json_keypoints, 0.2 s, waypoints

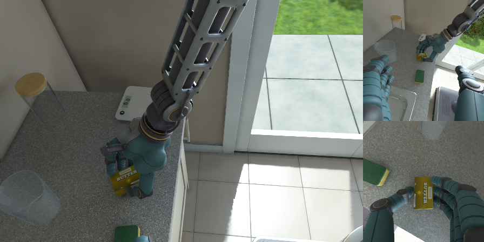R 772 -217 48, 46 15 -87, 52 -84 13, 57, tips 0 -44 232, 37 34 233, 0 41 235, -37 38 235. L 740 63 293, 11 -85 -52, -95 -24 19, 202, tips 0 120 232, 37 -117 234, 0 -117 234, -37 -117 234. Camera 511 131 819, 12 -59 -80, -99 -11 -7
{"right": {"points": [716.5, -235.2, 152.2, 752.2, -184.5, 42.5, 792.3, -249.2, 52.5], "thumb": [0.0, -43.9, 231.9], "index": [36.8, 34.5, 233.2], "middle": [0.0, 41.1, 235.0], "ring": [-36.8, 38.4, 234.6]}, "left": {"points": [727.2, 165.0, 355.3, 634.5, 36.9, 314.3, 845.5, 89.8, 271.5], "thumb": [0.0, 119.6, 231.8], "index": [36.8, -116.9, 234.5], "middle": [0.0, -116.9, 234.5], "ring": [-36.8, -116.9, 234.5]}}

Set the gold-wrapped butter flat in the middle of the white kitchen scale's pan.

{"right": {"points": [714.7, -257.3, 176.5, 754.0, -212.6, 67.8, 786.5, -264.9, 75.7], "thumb": [0.0, -35.7, 230.0], "index": [36.9, 34.2, 233.6], "middle": [0.0, 34.7, 233.8], "ring": [-36.9, 34.3, 233.5]}, "left": {"points": [726.6, 165.1, 355.7, 634.0, 37.0, 314.5, 845.1, 89.9, 272.0]}}
